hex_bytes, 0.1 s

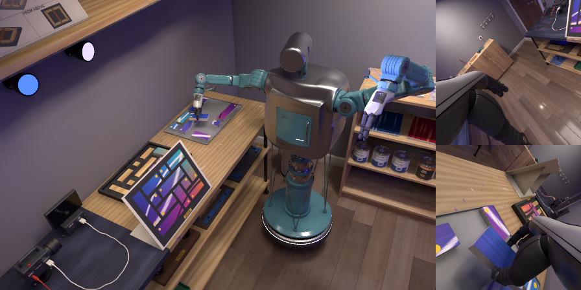R -224 1184 1771, -11 99 3, -23 0 -97, 29, tips 15 17 124, 16 76 126, 6 45 63. L 464 760 981, 0 100 0, 61 0 79, 96, tips 15 12 123, 21 -106 124, 4 -106 125. Base. Camera 1271, -6 63 78, 100 9 0

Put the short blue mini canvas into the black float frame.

7D288A8008308069AFDD1800800800800800800800800800800800800800800800000800800800800800800800800800800800800
